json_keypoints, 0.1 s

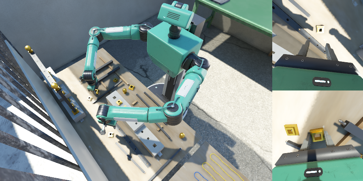R 616 -275 15, 0 0 -100, -78 -63 0, 41. L 712 98 117, -1 0 -100, 55 -83 -1, 52. Base. Camera 805 517 1121, -34 -43 -84, -76 65 -3
{"right": {"points": [615.5, -274.9, 135.1, 639.2, -255.8, 15.2, 591.9, -294.1, 15.1]}, "left": {"points": [712.8, 97.2, 236.7, 731.6, 68.0, 116.4, 691.9, 127.6, 117.0]}, "base": [0.0, 0.0, 0.000]}

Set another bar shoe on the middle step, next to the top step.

{"right": {"points": [615.4, -274.6, 135.9, 635.4, -258.6, 15.9, 595.8, -290.7, 15.9]}, "left": {"points": [732.9, 105.0, 197.6, 756.8, 79.1, 77.5, 708.7, 132.2, 77.8]}, "base": [0.0, -0.1, 0.000]}
